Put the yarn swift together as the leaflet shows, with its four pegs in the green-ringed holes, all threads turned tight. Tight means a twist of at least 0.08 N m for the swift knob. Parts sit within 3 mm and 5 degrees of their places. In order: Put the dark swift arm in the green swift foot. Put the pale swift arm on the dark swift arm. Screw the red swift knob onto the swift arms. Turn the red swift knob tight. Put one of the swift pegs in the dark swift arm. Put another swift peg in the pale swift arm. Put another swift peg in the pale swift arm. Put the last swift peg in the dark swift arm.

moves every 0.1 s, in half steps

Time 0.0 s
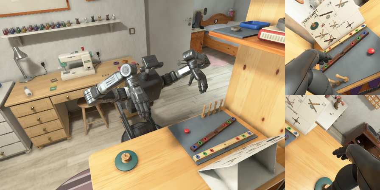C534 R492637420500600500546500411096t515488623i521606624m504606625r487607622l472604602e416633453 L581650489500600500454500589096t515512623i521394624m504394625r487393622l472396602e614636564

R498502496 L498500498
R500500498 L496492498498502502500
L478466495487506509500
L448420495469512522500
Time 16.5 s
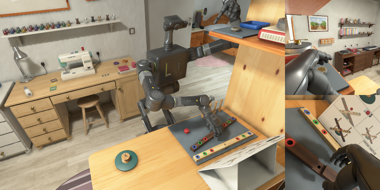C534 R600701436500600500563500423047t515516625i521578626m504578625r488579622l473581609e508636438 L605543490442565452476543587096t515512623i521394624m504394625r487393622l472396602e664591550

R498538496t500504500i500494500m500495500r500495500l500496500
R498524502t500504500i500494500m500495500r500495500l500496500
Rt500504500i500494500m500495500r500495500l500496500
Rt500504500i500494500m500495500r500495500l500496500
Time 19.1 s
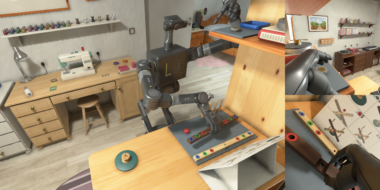C534 R596693435500600500562500422024t517526624i520566626m503564625r487562622l472561609e504631437 L605543490442565452476543587096t515512623i521394624m504394625r487393622l472396602e664590550

Rt499530488i500481493r501496499
hold
hold
hold
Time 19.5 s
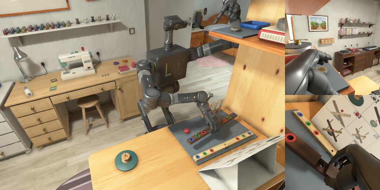C534 R595692434500600500562500422024t516526624i520566625m503564625r488562622l472561609e503630437 L605543490442565452476543587096t515512623i521394624m504394625r487393622l472396602e664591550

R473482490
R443466475500502500500
R412448455500504498500
R395442446500504498500e390464502
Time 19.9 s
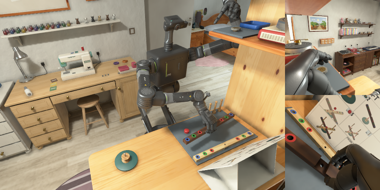C534 R586687430500600500562500421024t516526624i521566625m503564625r488563622l472561609e493628436 L605543490441565452476543587096t515512623i521394624m504394625r487393622l472396602e664591550

R383442435500504498500e375462511
R384446433e383466519
R384454429502504500500e388476528
R382458427e392482536
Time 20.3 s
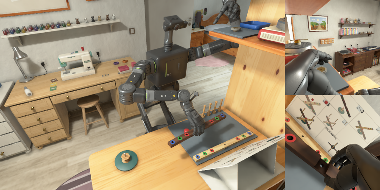C534 R563676416501600500560499420024t516526624i521566625m503564625r488563622l472561609e468621439 L605543490442565452476543587096t515512623i521394624m504394625r487393622l472396602e664591550

R380462425500504498500e399486542
R380470429500504498500e409492545
R376478431500504498500e415496549
R374486435500504498500
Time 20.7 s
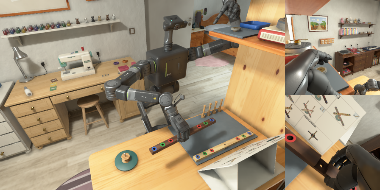C534 R538670401502600500558499418024t516526624i521566625m503564625r488563622l472561609e449619449 L605543490442565452476543587096t515512623i521394624m504394625r487393622l472396602e664591550

R369492440500504500500
R367500448500504500500
R364508456500504500500
R364516466500504498500
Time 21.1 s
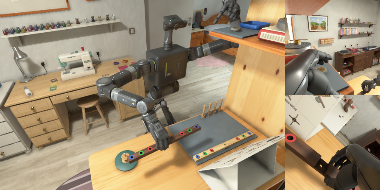C534 R511671390503600500555499417024t516526624i521566625m503564625r488563622l472561609e435620460 L605543490442565452476543587096t515512623i521394624m504394625r487393622l472396602e665590550

R361522480500504498500
R360528492500504498500t499530489m501493498r500495498
R363534508500504500500
R365540518500504500500
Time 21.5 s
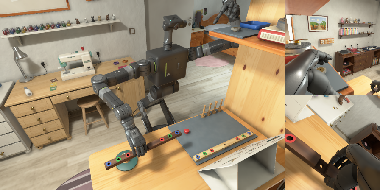C534 R483677388504600500553498415024t515526624i521565625m504565625r487563622l472561609e425621472 L604543490442565452476543587096t515512623i521394624m504394625r487393622l472396602e665590550

R372542531500504500500e460502568
R384540537e464504564
R406534537502502500500e473502555
R434522528e482498539
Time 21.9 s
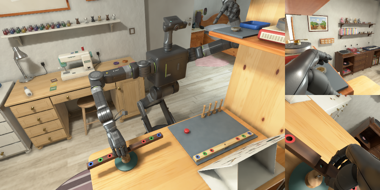C534 R459685394504600500551498414024t515526624i521565625m504565625r487563622l472561609e418621485 L604543490442565452476543587096t515512623i521394624m504394625r487393622l472396602e664591550

R469512516
hold
R502498500
hold
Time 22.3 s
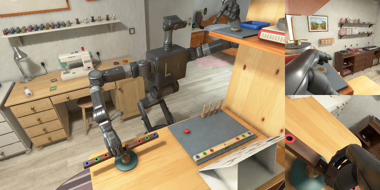C534 R455687396504600501551499414024t515526624i521565625m504565625r487563622l472561609e417621487 L604543490442565452476543587096t515512623i521394624m504394625r487393622l472396602e664591550

hold
hold
hold
R506496500
hold
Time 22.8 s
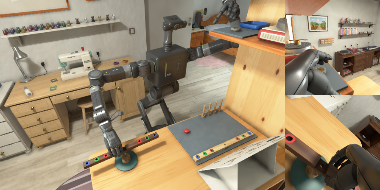C534 R455687396504600501551499414024t515526624i521565625m504565625r487563622l472561609e417621487 L604543490442565452476543587096t515512623i521394624m504394625r487393622l472396602e664591550

hold
hold
R506498494498500500500
R511500487
R509502490
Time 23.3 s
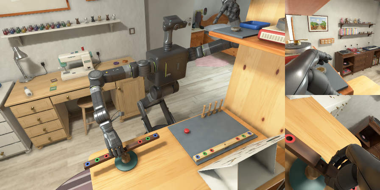C534 R456688395504600500551498414024t515526624i521565625m504565625r487563622l472561609e418621486 L604543490442565452476543587096t515512623i521394624m504394625r487393622l472396602e664591550

R504504498
hold
hold
hold
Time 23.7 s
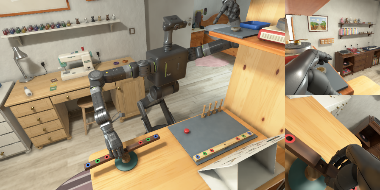C534 R456689395504600500551498414024t515526624i521565625m504565625r487563622l472561609e418621486 L604543490442565452476543587096t515512623i521394624m504394625r487393622l472396602e664591550

hold
R502500498
R502502498
R502506500
R502506500
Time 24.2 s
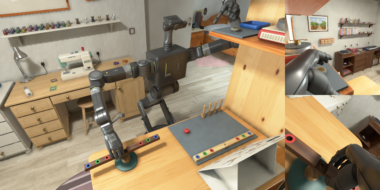C534 R456690394504600500551498414024t515526624i521565625m504565625r487563622l472561609e418621485 L604543490442565452476543587096t515512623i521394624m504394625r487393622l472396602e664591550

R502508500
R502508500
R502508502
R502508502
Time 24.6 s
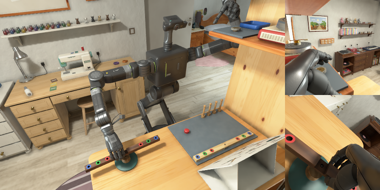C534 R456692394504600500551498414024t515526624i521565625m504565625r487563622l472561609e418621484 L604543490442565452476543587096t515512623i521394624m504394625r487393622l472396602e664591550

R502508500
R500508500t501530489i500481493
R500508500
R500512502
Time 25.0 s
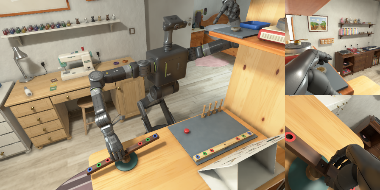C534 R456693394505600500551497414024t515526624i522565625m504565625r487563622l472561609e419621484 L604543490442565452476543587096t515512623i521394624m504394625r487393622l472396602e664591550

R502496500
R502494502
hold
hold
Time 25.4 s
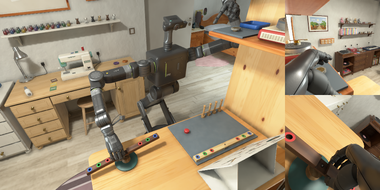C534 R456693394504600500551498414024t515526624i522565625m504565625r487563622l472561609e418621484 L604543490442565452476543587096t515512623i521394624m504394625r487393622l472396602e664591550

hold
hold
R502494502
R502490502
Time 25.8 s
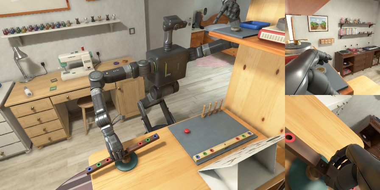C534 R456693394504600500551498414024t515526624i522565625m504565625r487563622l472561609e418621484 L604543490442565452476543587096t515512623i521394624m504394625r487393622l472396602e664591550

hold
hold
hold
R502496500500500502500
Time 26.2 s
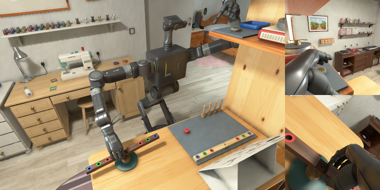C534 R456692394504600500551498414024t515526624i522565625m504565625r487563622l472561609e418621484 L604543490442565452476543587096t515512623i521394624m504394625r487393622l472396602e664591550

R504496500498500508500t502530489
R506498498497500514500
R504502498497500510500
R504504498498500504500
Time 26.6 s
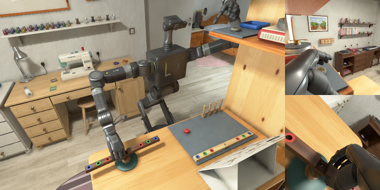C534 R456693394498600498551500414024t515526624i522565625m504565625r487563622l472561609e419621484 L604543490442565452476543587096t515512623i521394624m504394625r487393622l472396602e664591550

R502508500
R502508502
R502508502
R502508500
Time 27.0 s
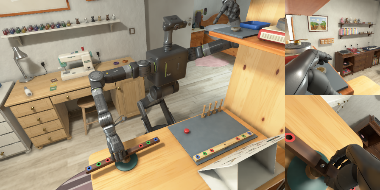C534 R456695394498600498551499414024t515526624i522565625m504565625r487563622l472561609e419621483 L604543490442565452476543587096t515512623i521394624m504394625r487393622l472396602e664591550

R502510500
R502508500
R502508500
R502506500
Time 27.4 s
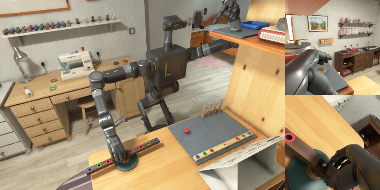C534 R456698394498600498551499414024t515526624i522565625m504565625r487563622l472561609e419621483 L604543490442565452476543587096t515512623i521394624m504394625r487393622l472396602e664591550

R502504502
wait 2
Rt501516496i499490497m500496498r501497499
R502496502t500499500i500499500m500499500r500499500
R502480502i500501500m500501500r500501500l500501500
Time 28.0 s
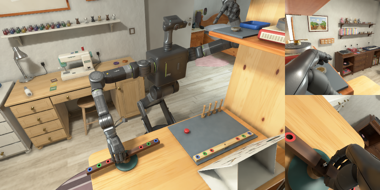C534 R456698394498600498551500414027t516523624i521566625m504565626r487563622l472561609e419621482 L604543490442565452476543587096t515512623i521394624m504394625r487393622l472396602e664591550

R506460500t500499500i500502500m500502500r500502500l500502500
R524440501t500499500i500502500m500503500r500503500l500503500
R550434507t500498500i500502500m500503500r500503500l500504500
R588448511500502500500t500494500i500508500m500508500r500511500l500512500
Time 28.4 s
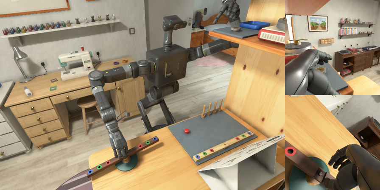C534 R463686395498600498551499414032t515522624i522569625m504568626r487567622l472565609e418620484 L604543490442565452476543587096t515512623i521394624m504394625r487393622l472396602e664591550

R619466513t500490500i500513500m500513500r500512500l499517500
R635482514502502500500t500491500m500512500r500512500l500516500
R639484516r500508500
R637488516t500498500
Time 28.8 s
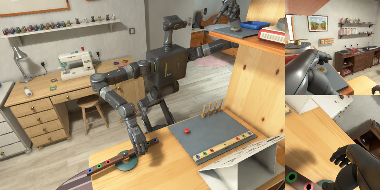C534 R486683397498600499550500413054t515512624i522581625m504581626r487580622l472583610e423621476 L604543490442565452476543587096t515512623i521394624m504394625r487393622l472396602e664591550

R639490516
R641496518500502498500e561506421
R639498518
R637500516500502500500
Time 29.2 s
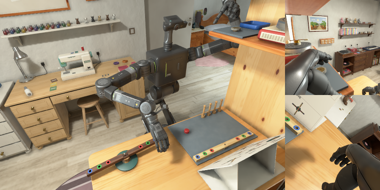C534 R517682400498600499549500413055t515512625i522581625m504582626r487582622l472584610e434623460 L604543490442565452476543587096t515512623i521394624m504394625r487393622l472396602e664591550

R637506516
R637508516500502498500
R635510518500502498500e604510436
R635516518
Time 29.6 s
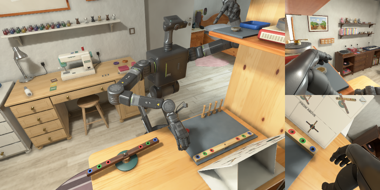C534 R545685404499600499548500412055t515512625i522581625m504582626r487582622l472584610e454626446 L605543490442565452476543587096t515512623i521394624m504394625r487393622l472396602e664591550

R633518516500502500500
R635524518
R633524518e628518471
R633526518e627520483
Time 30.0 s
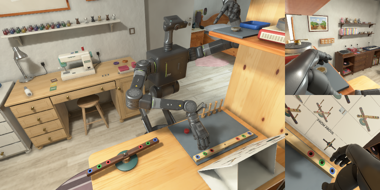C534 R569689406498600500547501412055t515512625i522581625m504582626r487582622l472584610e480630437 L605543490442565452476543587096t515512623i521394624m504394625r487393622l472396602e664591550

R629528517498502498500e631520493
R625534517500502498500
R617534515
R594528511
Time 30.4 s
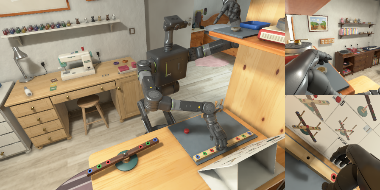C534 R598697410499600501546501411055t515512625i522581625m504582626r487582622l472584610e505634438 L605543490442565452476543587096t515512623i521394624m504394625r487393622l472396602e664591550

R566520510498502498500
R532508504
hold
hold
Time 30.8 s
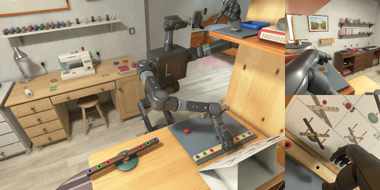C534 R604699410499600500545500411055t515512625i522581625m504582626r487582622l472584610e515637440 L605543490442565452476543587096t515512623i521394624m504394625r487393622l472396602e664590550

hold
hold
hold
hold
R494498500
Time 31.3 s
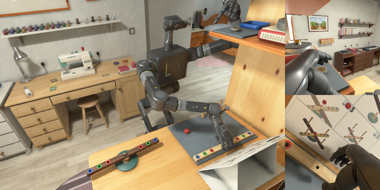C534 R604699410500600500545500411055t515512625i522581625m504582626r487582622l472584610e515637440 L605543490442565452476543587096t515512623i521394624m504394625r487393622l472396602e664591550

hold
hold
hold
hold
R496516500t500506500i499495500m500495500r500495500l500496500
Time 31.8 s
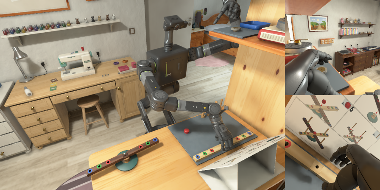C534 R604699410500600500545500411055t515512625i522581625m504582626r487582622l472584610e514637440 L605543490442565452476543587096t515512623i521394624m504394625r487393622l472396602e664591550

R494532500
R494542502t500506500i500495500m500495500r500495500e500518506
R496534502500498498500t500504500i500495500m500495500r500495500l500497500e502512504
R496522502t500504500i500495500m500495500r500494500l500496500
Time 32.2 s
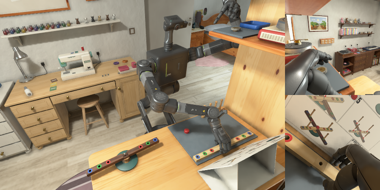C534 R603706410500600500546500411042t515518625i521575625m504575626r487576622l472579610e514640441 L605543490442565452476543587096t515512623i521394624m504394625r487393622l472396602e664590550

Rt500504500i500495500m500494500r500494500
Rt500504500i500495500m500495500r500494500l500496500
R498500500t500505500i500495500m500494500r500494500l500496500
Rt500505500i500495500m500494500r500494500l501496500
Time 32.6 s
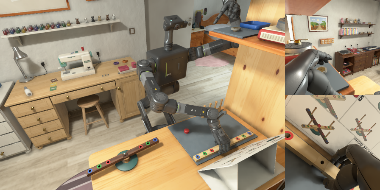C534 R603707410500600500546500411032t515522625i521569626m504568626r487568622l472574610e514640441 L605543490442565452476543587096t515512623i521394624m504394625r487393622l472396602e664590550

Rt500506500i500500499m500494500r500494500l501495500
Rt500506500i500501500m500494500r500494500l500496500
Rt500507498i500496499m500498499l500493500
Rt501519495i500489498m500496498r500496499l500492500
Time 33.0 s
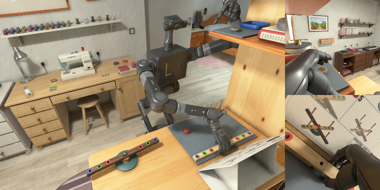C534 R603707410500600500546500411028t515523625i521568625m504564626r487563622l472569610e514640441 L605543490442565452476543587096t515512623i521394624m504394625r487393622l472396602e664591550

Rt502530489i499484495m500493496r501495498
Rt503533488i499485495m500492496r501494498
Ri499484495m500491496
Rl500499500
Rm501491497
hold
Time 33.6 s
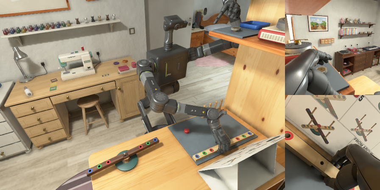C534 R603707410500600500546500411024t516525624i520565625m504564625r487562622l473561610e514640441 L605543490442565452476543587096t515512623i521394624m504394625r487393622l472396602e664591550

hold
R498496502
R498490502
R498476500
R498460500
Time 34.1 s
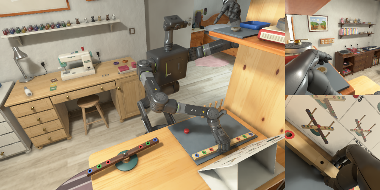C534 R603706410500600500546500411024t517526624i520566625m504564625r487562622l473561610e514640441 L605543490442565452476543587096t515512623i521394624m504394625r487393622l472396602e664590550

R492448500
R484442501t500531488i500482494
R474444499
R470452498
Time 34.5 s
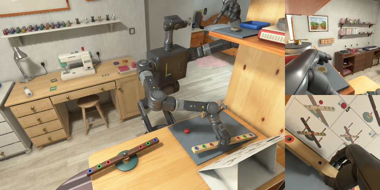C534 R601695410500600500546500411024t518526624i520566625m504564625r487561622l473561610e510635439 L605543490442565452476543587096t515512623i521394624m504394625r487393622l472396602e664590550

R478474499t499530489
R490488499
hold
hold
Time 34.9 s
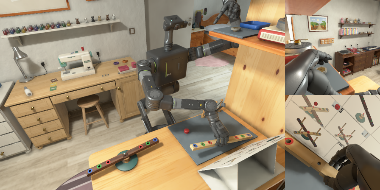C534 R598692410500600500546500411024t517526624i520566625m504564625r487561622l473561610e507634438 L605543490442565452476543587096t515512623i521394624m504394625r487393622l472396602e664590550

R469488508500510500500e476488495
R437478516500518498500t498530489e448486491
R399468522498528496500e416484489
R374462525498534494500e398486494
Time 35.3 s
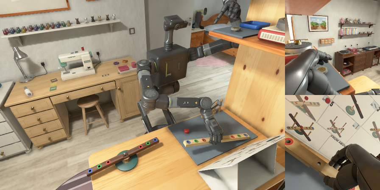C534 R591690412501600500539499408024t517526624i520566625m504564625r487561622l473561610e498631436 L605543490441565452476543587096t515512623i521394624m504394625r487393622l472396602e664590550

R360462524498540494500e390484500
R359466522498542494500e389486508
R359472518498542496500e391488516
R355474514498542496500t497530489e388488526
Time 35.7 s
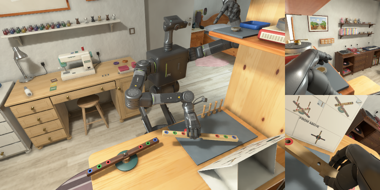C534 R560683417505600496509496400024t517526624i520566625m504564625r487561622l473561610e476629438 L605543490442565452476543587096t515512623i521394624m504394625r487393622l472396602e664591550

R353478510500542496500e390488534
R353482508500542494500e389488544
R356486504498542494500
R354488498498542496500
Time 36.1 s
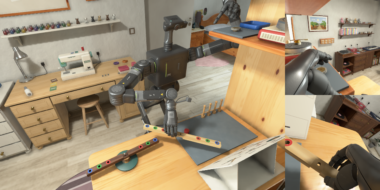C534 R531679418508599493480495402024t516526624i520565625m504564625r487562622l473561610e453626446 L605543490442565452476543587096t515512623i521394624m504394625r487393622l472396602e664591550

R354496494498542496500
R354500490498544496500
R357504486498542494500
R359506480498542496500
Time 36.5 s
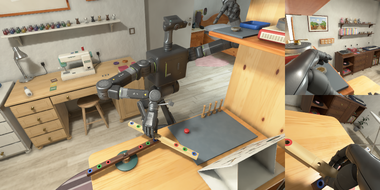C534 R502679416509599490452495412024t516526624i520565625m504564625r487562622l473561610e433625462 L605543490442565452476543587096t515512623i521394624m504394625r487393622l472396602e664591550

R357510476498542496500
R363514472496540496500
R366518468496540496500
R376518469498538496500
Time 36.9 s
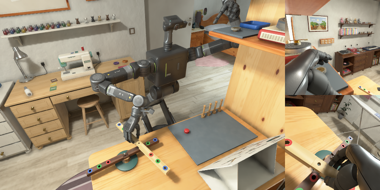C534 R474683410509599486429496429024t516526624i520565625m504564625r487562622l473561610e422621477 L604543490442565452476543587096t515512623i521394624m504394625r487393622l472396602e664591550

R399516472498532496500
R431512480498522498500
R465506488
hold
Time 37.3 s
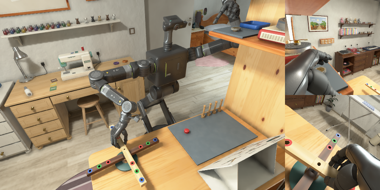C534 R457686405509598484418498442024t516526624i520565625m504564625r487562622l473561610e420619482 L604543490442565452476543587096t515512623i521394624m504394625r487393622l472396602e664591550

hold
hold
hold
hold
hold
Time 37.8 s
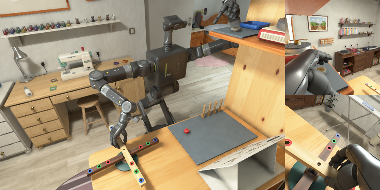C534 R457686405508598483418497442024t516526624i520565625m504564625r487562622l473561610e420619482 L604543490442565452476543587096t515512623i521394624m504394625r487393622l472396602e664591550

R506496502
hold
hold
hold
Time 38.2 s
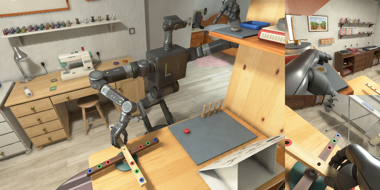C534 R458686405508598483419497442024t516526624i520565625m504564625r487562622l473561610e420619481 L604543490442565452476543587096t515512623i521394624m504394625r487393622l472396602e664591550

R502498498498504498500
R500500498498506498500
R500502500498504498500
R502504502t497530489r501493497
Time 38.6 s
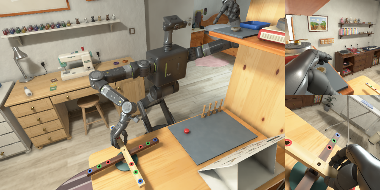C534 R458687405509598482417498444024t516526624i520565625m504564625r487562622l473561610e420620481 L604543490442565452476543587096t515512623i521394624m504394625r487393622l472396602e664591550

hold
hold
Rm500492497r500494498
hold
